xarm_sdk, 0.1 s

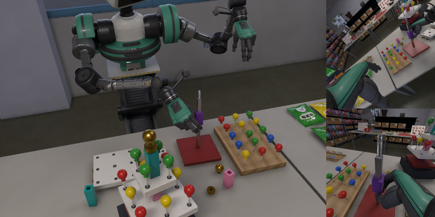R 615 171 131, 4 55 -83, 100 -6 1, 6, tips 18 36 122, 24 58 125, 6 57 123, -10 43 56, -22 41 51. L 374 447 295, 0 0 -100, -100 -1 0, 96, tips 15 9 124, 23 -103 125, 6 -103 125, -10 -40 66, -22 -39 59. Base. Camera 1363 -95 754, -82 15 -56, 22 97 -6
right.set_servo_cartesian([615.0, 170.8, 131.0, 179.1, -33.5, 87.0])
right.set_gripper_position(53)
right.move_thumb(17.7, 36.4, 122.5)
right.move_index(24.1, 58.1, 125.4)
right.move_middle(5.9, 56.7, 123.2)
right.move_ring(-10.2, 42.7, 55.6)
right.move_little(-21.9, 41.5, 50.7)
left.set_servo_cartesian([373.7, 447.1, 295.4, 179.9, 0.0, -89.5])
left.set_gripper_position(850)
left.move_thumb(15.2, 9.3, 123.9)
left.move_index(23.2, -102.7, 125.0)
left.move_middle(5.9, -103.0, 125.3)
left.move_ring(-10.0, -39.9, 65.8)
left.move_little(-21.6, -38.8, 59.4)
base.move(0.0, 0.0, 0.0)

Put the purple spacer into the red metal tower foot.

right.set_servo_cartesian([613.8, 171.3, 92.8, 179.5, -33.3, 86.9])
right.set_gripper_position(0)
right.move_thumb(17.4, 49.3, 117.9)
right.move_index(21.3, 47.6, 121.8)
right.move_middle(5.8, 53.2, 122.0)
right.move_ring(-10.6, 42.1, 56.0)
right.move_little(-21.3, 41.0, 51.6)
left.set_servo_cartesian([374.2, 447.5, 294.8, 179.9, 0.0, -89.5])
left.move_thumb(15.2, 9.7, 124.1)
left.move_index(23.2, -102.8, 124.9)
left.move_ring(-10.1, -40.3, 65.7)
left.move_little(-20.6, -39.2, 59.4)
base.move(0.0, 0.1, 0.0)
